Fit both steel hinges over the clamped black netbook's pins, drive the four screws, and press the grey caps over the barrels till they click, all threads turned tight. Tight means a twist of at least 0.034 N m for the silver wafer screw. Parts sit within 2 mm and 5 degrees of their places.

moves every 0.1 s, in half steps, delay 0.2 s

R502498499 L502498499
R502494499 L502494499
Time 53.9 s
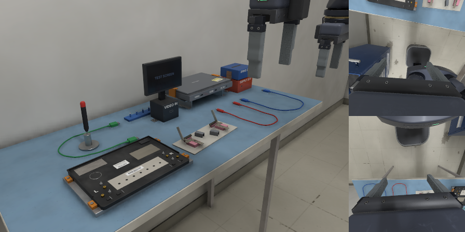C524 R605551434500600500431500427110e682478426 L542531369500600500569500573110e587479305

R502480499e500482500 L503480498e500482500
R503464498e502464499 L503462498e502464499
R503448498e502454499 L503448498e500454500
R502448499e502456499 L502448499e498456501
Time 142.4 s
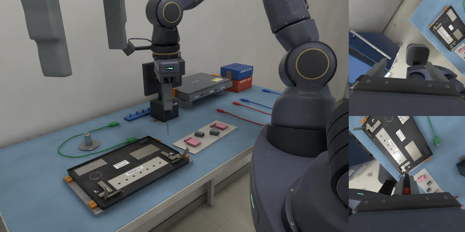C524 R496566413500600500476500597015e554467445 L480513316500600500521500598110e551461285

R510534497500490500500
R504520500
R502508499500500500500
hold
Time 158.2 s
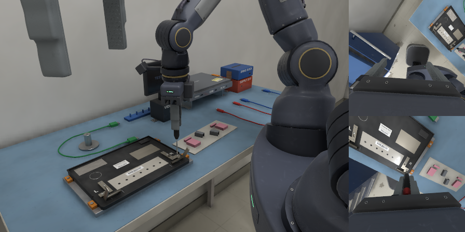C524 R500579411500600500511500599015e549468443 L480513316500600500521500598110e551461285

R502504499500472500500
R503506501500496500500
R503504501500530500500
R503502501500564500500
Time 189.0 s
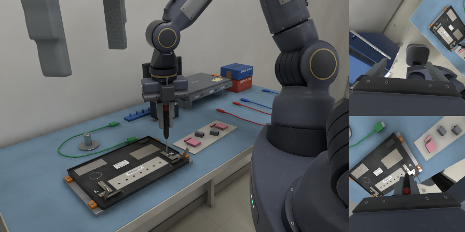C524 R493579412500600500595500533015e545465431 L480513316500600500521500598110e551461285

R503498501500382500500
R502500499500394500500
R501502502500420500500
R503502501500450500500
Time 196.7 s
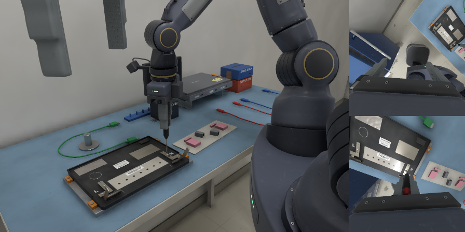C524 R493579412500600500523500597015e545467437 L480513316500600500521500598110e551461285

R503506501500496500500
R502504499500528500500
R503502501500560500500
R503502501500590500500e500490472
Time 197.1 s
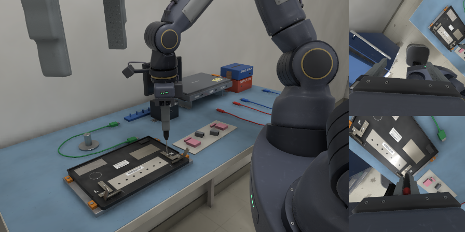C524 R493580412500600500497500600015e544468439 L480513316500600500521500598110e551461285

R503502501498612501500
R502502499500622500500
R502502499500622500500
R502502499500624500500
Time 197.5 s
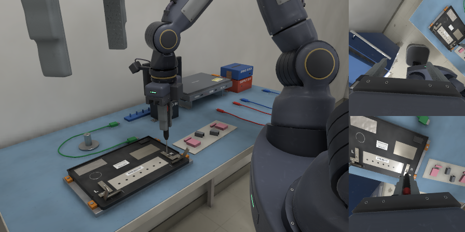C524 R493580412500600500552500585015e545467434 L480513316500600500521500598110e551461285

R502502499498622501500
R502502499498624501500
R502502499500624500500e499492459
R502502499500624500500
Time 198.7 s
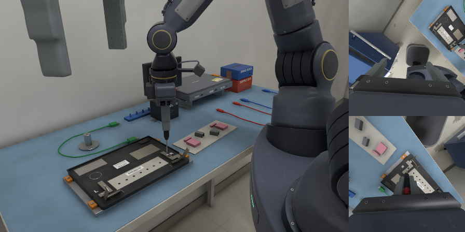C524 R493580412500600500498500400015e545463411 L480513316500600500521500598110e551461285

R503502501498620501500
R501502502498624501500
R502504499500624500500e494516432
R502504499501624502500
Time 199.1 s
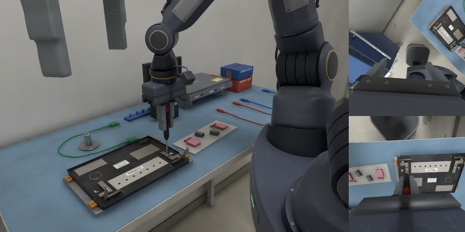C524 R493580412500600500422500438015e545464401 L480513316500600500521500598110e551461285

R502504499501624502500
R503504501500622500500
R501504502500622500500
R503504501500624500500
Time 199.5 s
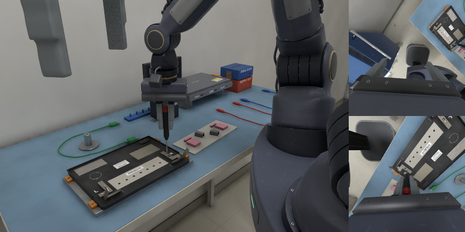C524 R493580412500600500402500520015e544467388 L480513316500600500521500598110e551461285

R503504501500624500500e489542428
R502504499501616502500
R502504499500604500500
R502504499500578500500
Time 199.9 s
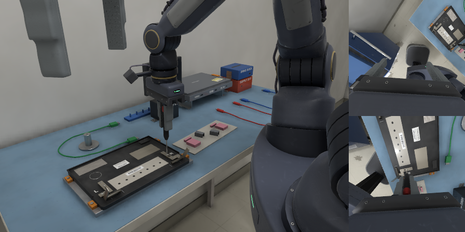C524 R493580412500600500453500588015e542474375 L480513316500600500521500598110e551461285

R503504501500548500500
R503504501500522500500
hold
hold
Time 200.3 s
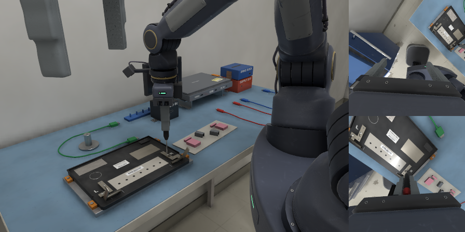C524 R493580412500600500507500600015e541480367 L480513316500600500521500598110e551461285

R503498501
R503494501500500500500
R503494501500486500500
R503494501500464500500
R501498502500430500500
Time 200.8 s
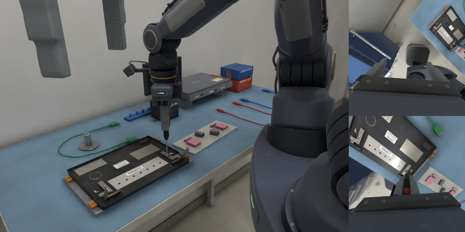C524 R493580412500600500510500600015e541480366 L480514316500600500521500598110e551461285

R501498502498402501500
R501498502498386501500
R503498501500382500500e508466555
R503498501501380502500
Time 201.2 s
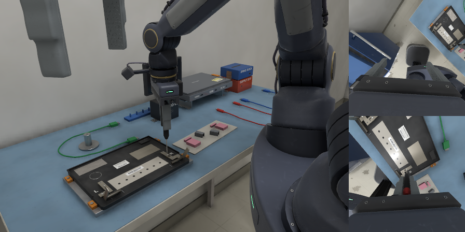C524 R493579412500600500464500593015e543475373 L480513316500600500521500598110e551461285

R503498501500380500500
R503500501500378500500
R501500502500380500500
R503498501500382500500
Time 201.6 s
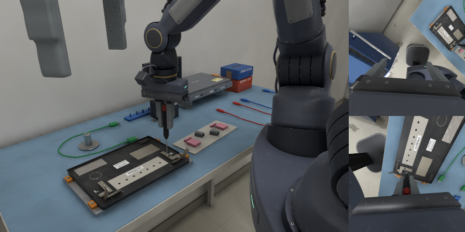C524 R493579412500600500406500534015e544468386 L480513316500600500521500598110e551461285

R503498501500382500500
R503498501500380500500e502490552
R503500501500382500500
R502500499500380500500
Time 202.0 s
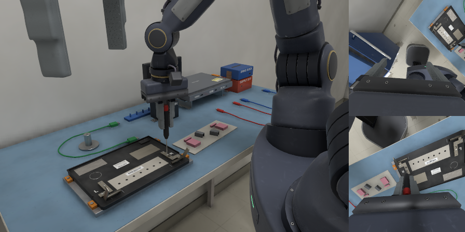C524 R493579412500600500414500449015e546464399 L480513316500600500521500598110e551461285

R503498501500380500500
R501498502500380500500
R503498501500382500500
R502500499500384500500
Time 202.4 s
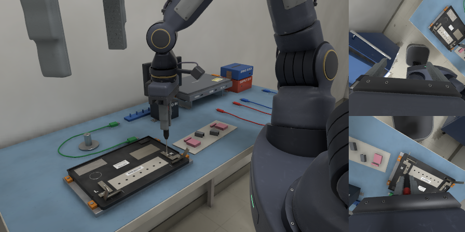C524 R493579412500600500483500401015e546463410 L480513316500600500521500598110e551461285

R502498499500382500500e499504535
R501498502501380502500
R503498501501382502500
R503500501500382500500
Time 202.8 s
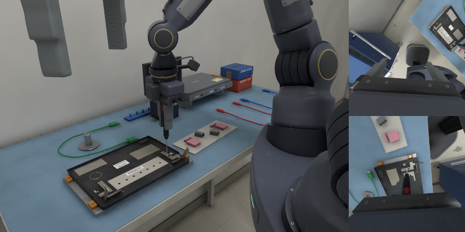C524 R493579412500600500565500424015e546463419 L480513316500600500521500598110e551461285

R503500501502382499500
R503498501500380500500
R502498499500382500500
R503500501500382500500e498508524
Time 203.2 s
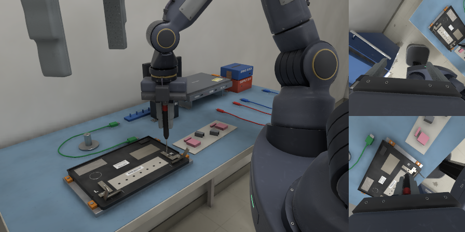C524 R493579412500600500600500500015e545464427 L480513316500600500521500598110e551461285

R503500501500380500500
R502498499500380500500
R502498499500388500500
R503500501500412500500
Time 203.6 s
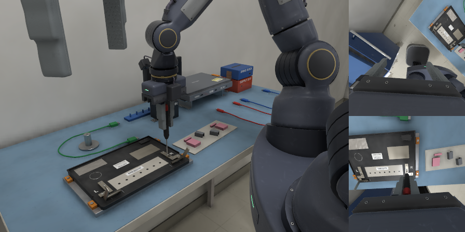C524 R493579412500600500564500577015e545466433 L480513316500600500521500598110e551461285

R503502501500440500500
R502504499500470500500
R502506499500496500500
R502504499500528500500
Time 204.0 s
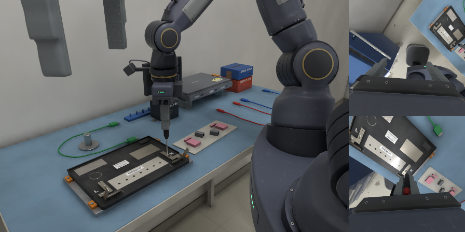C524 R493579412500600500505500600015e545468438 L480513316500600500521500598110e551461285

R503502501500558500500
R503502501498588501500
R503502501498608501500e500490468
R502502499500618500500
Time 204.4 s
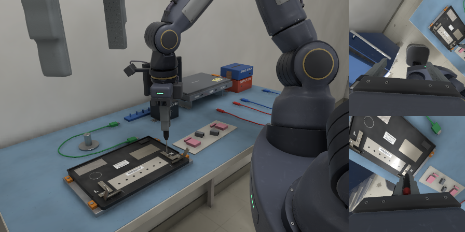C524 R493580412500600500521500598015e544468437 L480513316500600500521500598110e551461285

R502502499500622500500
R502502499500624500500
R502502499498624501500
R502502499498622501500
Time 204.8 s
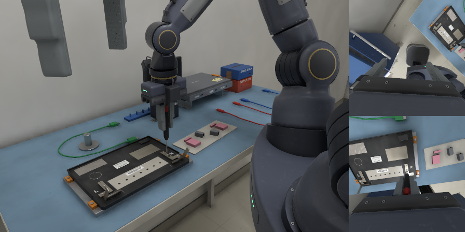C524 R493580412500600500585500553015e545466430 L480513316500600500521500598110e551461285

R502502499498622501500
R502502499500624500500e498494457
R502502499500622500500
R502502499499624503500
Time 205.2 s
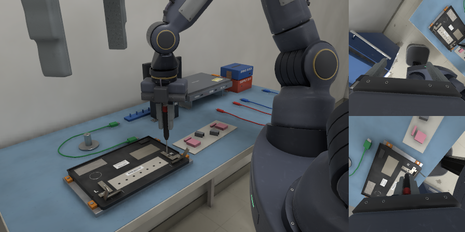C524 R493580412500600500595500469015e545464424 L480513316500600500521500598110e551461285

R502502499499624503500
R502502499498622501500
R500502500498622501500e494502446
R500502500498622501500
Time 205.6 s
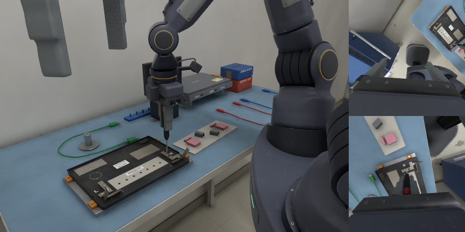C524 R493580412500600501538501407015e545463416 L480513316500600500521500598110e551461285

R502502499501622502500
R502502499501622502500
R502502499501624502500
R501502502498624501500
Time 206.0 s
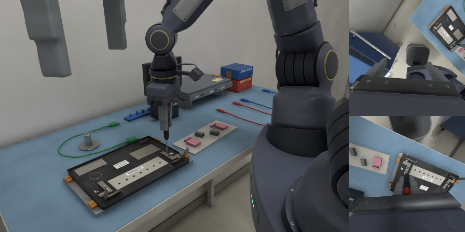C524 R493580412500600500454500411015e545463405 L480513316500600500521500598110e551461285

R501502502498624501500
R503504501501622502500e493522431
R502504499503620501500
R502504499501622502500
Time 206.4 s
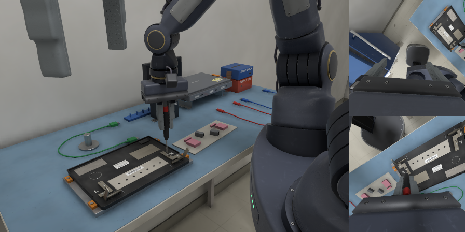C524 R493580412500600499402500479015e544465394 L480513316500600500521500598110e551461285

R503504501500622500500
R503504501500624500500
R503504501500622500500
R503504501500614500500
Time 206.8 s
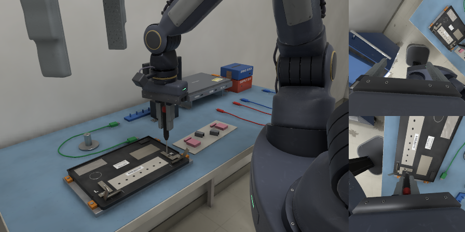C524 R493580412500600500420500561015e543471380 L480513316500600500521500598110e551461285

R503504501500606500500e489542444
R502504499500578500500
R502502499500548500500
R502502499500522500500
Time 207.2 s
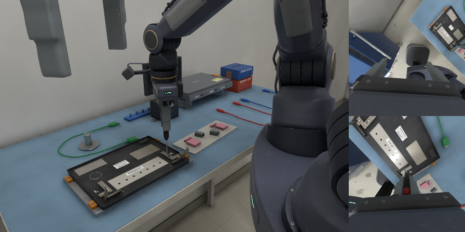C524 R493580412500600500489500599015e541478369 L480513316500600500521500598110e551461285

hold
hold
R503498501
R503494501498498501500
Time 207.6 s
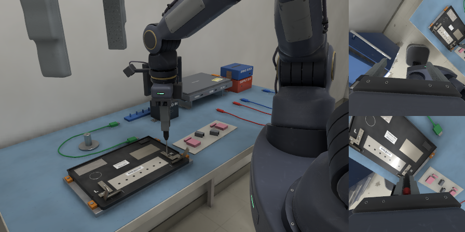C524 R493580412500600501511499599015e541481365 L480513316500600500521500598110e551461285

R503494501498484501500
R503494501500462500500
R501496502500428500500
R501498502501400502500
R501500502501384502500
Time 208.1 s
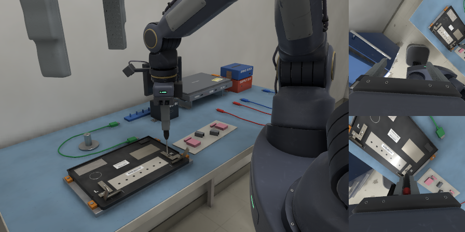C524 R493579412500600500497500600015e542479367 L480513316500600500521500598110e551461285

R503500501500382500500
R503498501500378500500e506470559
R503498501500380500500
R503498501500378500500
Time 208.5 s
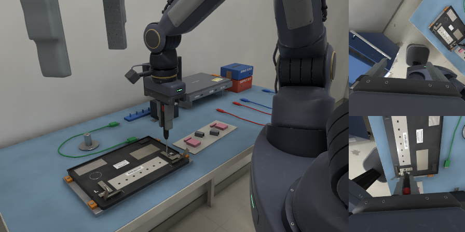C524 R493580412500600500427500569015e543471379 L480513316500600500521500598110e551461285

R501498502500378500500
R501498502500378500500
R503500501500378500500
R503500501500380500500
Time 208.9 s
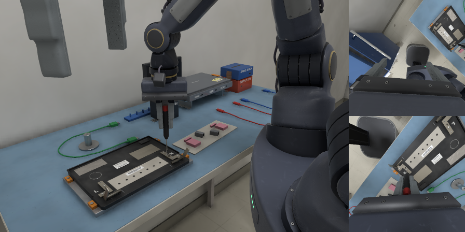C524 R493579412500600500401500488015e545466392 L480513316500600500521500598110e551461285

R503498501500380500500
R503498501500380500500e501494546
R503498501500378500500
R502500499500378500500
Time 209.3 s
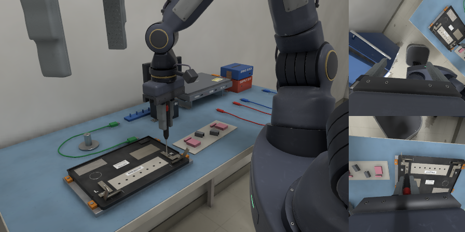C524 R493579412500600500446500416015e546463405 L480513316500600500521500598110e551461285

R501500502501380502500
R501498502501380502500
R503498501500380500500
R503498501502382499500
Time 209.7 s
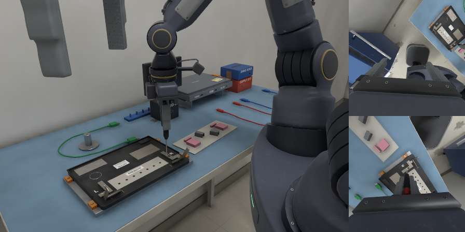C524 R493580412500600500531500405015e545463415 L480513316500600500521500598110e551461285

R502498499502378499500
R502498499500378500500e499506531
R503500501500380500500
R503500501500378500500
